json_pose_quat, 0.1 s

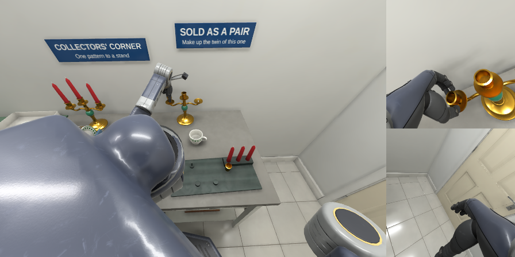R 399 -338 192, 0 0 -100, 100 0 0, 96, tips 15 -12 123, 21 106 124, 4 106 125, -13 107 122, -28 104 102. L 370 735 184, 0 0 -100, -37 -93 0, 32, tips 16 -24 125, 23 -72 126, 6 -69 125, -10 -42 56, -22 -41 51. Base. Head 55 46. Camera 80 68 663, 39 57 -72, 82 -57 0
{"right": {"position": [0.399, -0.338, 0.192], "rotation": [0.001, -0.707, -0.707, 0.001], "gripper": 0.096, "thumb": [0.015, -0.012, 0.123], "index": [0.021, 0.106, 0.124], "middle": [0.004, 0.106, 0.125], "ring": [-0.013, 0.107, 0.122], "little": [-0.028, 0.104, 0.102]}, "left": {"position": [0.370, 0.735, 0.184], "rotation": [0.002, -0.982, 0.188, 0.001], "gripper": 0.032, "thumb": [0.016, -0.024, 0.125], "index": [0.023, -0.072, 0.126], "middle": [0.006, -0.069, 0.125], "ring": [-0.010, -0.042, 0.056], "little": [-0.022, -0.041, 0.051]}, "base": [0.000, 0.000, 0.000], "head": [0.962, 0.804]}

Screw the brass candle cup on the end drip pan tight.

{"right": {"rotation": [0.001, -0.707, -0.707, 0.000]}, "left": {"rotation": [0.001, -0.982, 0.188, 0.002], "thumb": [0.015, -0.024, 0.125], "index": [0.023, -0.071, 0.126], "middle": [0.006, -0.069, 0.124], "ring": [-0.010, -0.041, 0.062], "little": [-0.022, -0.040, 0.055]}}
